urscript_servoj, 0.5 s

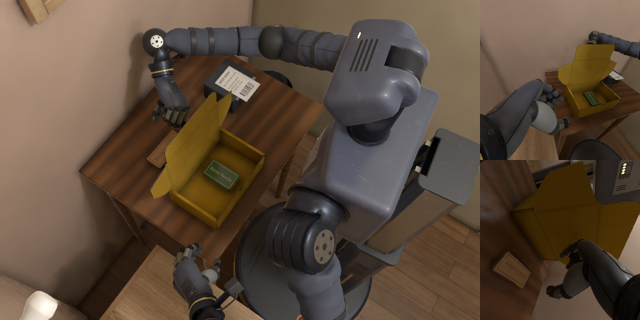R joints 58 13 -53 64 106 -99 -137, 513 20 139, 5 65 -76, -98 16 7, 47, tips 15 4 124, 15 89 126, 6 44 74, -10 40 66, -21 39 60. L joints -40 20 62 143 102 -87 5, 238 291 211, 0 -67 -74, -99 10 -9, 33, tips 15 -23 124, 21 -71 125, 4 -71 125, -12 -72 122, -27 -74 109. Torso joints 719. Base. Camera 89 489 1264, 17 -38 -91, -89 -46 3
servoj([1.0142, 0.2333, -0.9256, 1.1107, 1.8480, -1.7224, -2.3991]) # right
rq_move(131) # right
set_thumb([0.015, 0.004, 0.124]) # right
set_index([0.015, 0.089, 0.126]) # right
set_middle([0.006, 0.044, 0.074]) # right
set_ring([-0.010, 0.040, 0.066]) # right
set_little([-0.021, 0.039, 0.060]) # right
servoj([-0.6927, 0.3530, 1.0854, 2.4934, 1.7818, -1.5128, 0.0838]) # left
rq_move(166) # left
set_thumb([0.015, -0.023, 0.124]) # left
set_index([0.021, -0.071, 0.125]) # left
set_middle([0.004, -0.071, 0.125]) # left
set_ring([-0.012, -0.072, 0.122]) # left
set_little([-0.027, -0.074, 0.109]) # left
set_torso([0.719])
set_base([0.000, 0.000, 0.0000])

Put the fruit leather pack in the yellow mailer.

servoj([0.9875, 0.2279, -0.9444, 1.0553, 1.7914, -1.7035, -2.5035]) # right
rq_move(132) # right
set_thumb([0.015, 0.005, 0.124]) # right
rq_move(167) # left
